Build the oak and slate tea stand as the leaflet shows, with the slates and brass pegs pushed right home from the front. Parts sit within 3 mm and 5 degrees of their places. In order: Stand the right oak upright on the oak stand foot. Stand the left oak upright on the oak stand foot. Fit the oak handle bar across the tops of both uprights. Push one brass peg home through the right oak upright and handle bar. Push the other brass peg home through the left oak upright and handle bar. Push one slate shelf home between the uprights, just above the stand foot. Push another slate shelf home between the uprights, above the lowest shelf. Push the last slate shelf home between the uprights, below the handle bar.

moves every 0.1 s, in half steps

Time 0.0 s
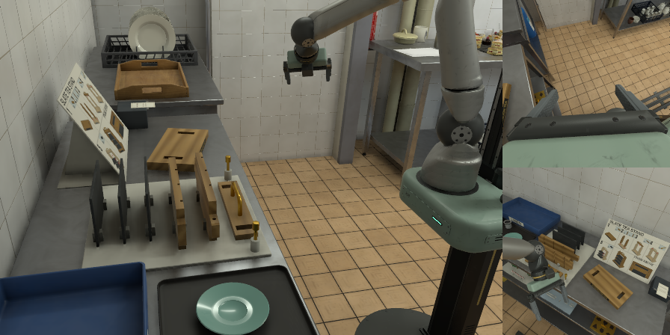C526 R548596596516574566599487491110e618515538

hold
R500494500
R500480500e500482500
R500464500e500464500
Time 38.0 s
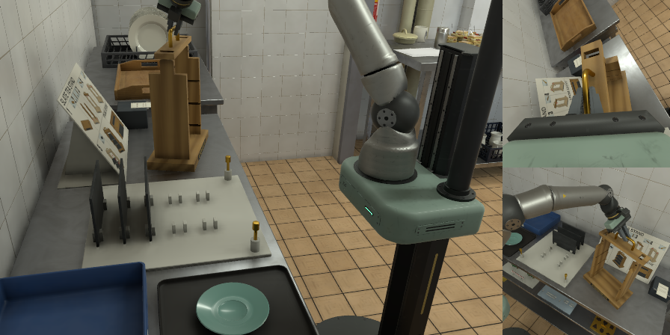C526 R443562601470576557592540495011e549515548

hold
R502500500
R502502500
R502506500
R500512498
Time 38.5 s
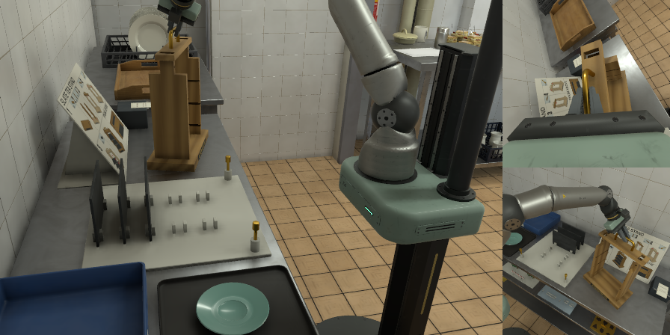C526 R443563600470576557592540495011e549515548

R500518498e500504508
R500526500
R500532500
R502534500
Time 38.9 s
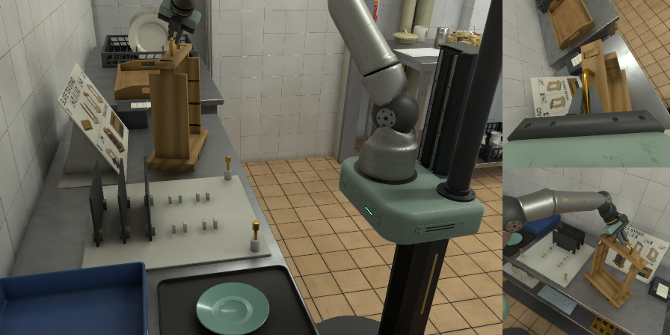C526 R443570600470576558592540495011e549516550

R501530498
R500524500
R500514500
R500506500
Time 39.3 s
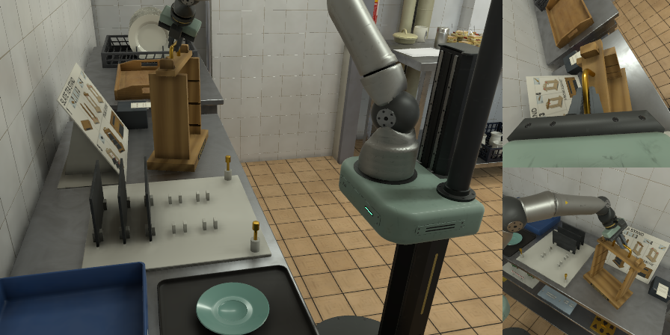C526 R443574600470576557592540495011e548516550

R500502500
R500502500
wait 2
R500502500502500500521
hold
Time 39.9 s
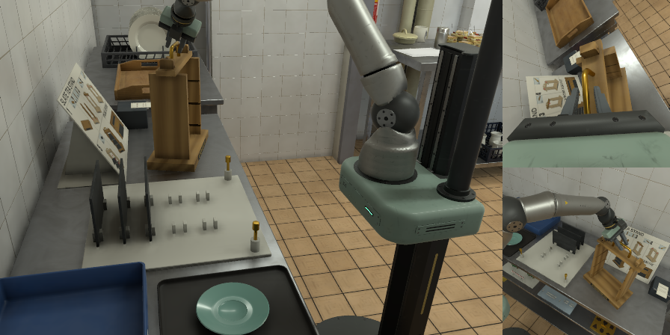C526 R443575600470576557592540495032e548516550

hold
hold
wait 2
R503496497
R506488492
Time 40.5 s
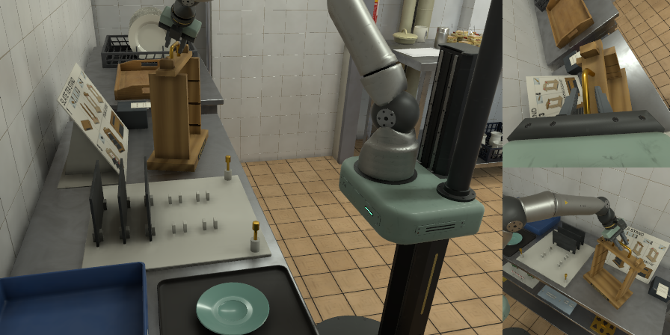C526 R443574600470576558592540495032e548516549

R510478481500500498500
R515470471501498496500
R523466459502496493500
R534468448503492489500
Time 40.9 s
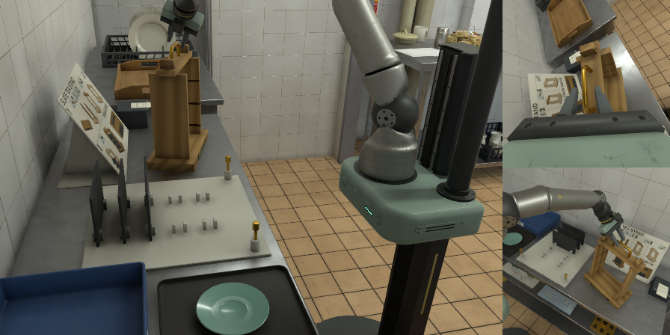C526 R447568594471576558593537497032e552513546

R542486440506488484500
R549506434510488481506
R551530433509488479500
R554548437510490481500
